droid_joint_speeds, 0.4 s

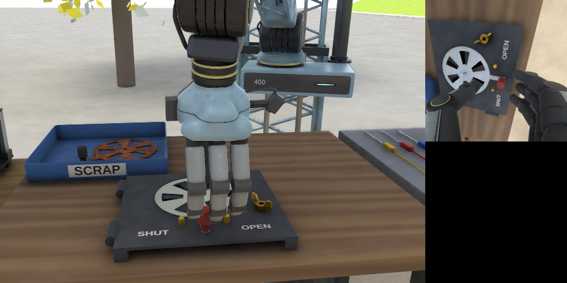R joints 5 61 5 47 -9 81 -22, 925 -66 97, -16 -6 -99, 92 36 -17, 75, tips 0 -46 176, 30 43 178, 0 52 178, -30 42 178. Torso joints 474. Base. Camera 1480 49 372, -93 -18 -33, -20 98 0

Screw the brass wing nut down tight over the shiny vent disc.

[0.03, -0.42, 0.17, 0.87, -0.07, -0.65, -0.43, 0.51, 0.000, 0.000, 0.000, 0.000, 0.000, 0.000, 0.000, -0.008, 0.000, 0.000, 0.000, 0.000, 0.000, 0.000, 0.000, 0.000]
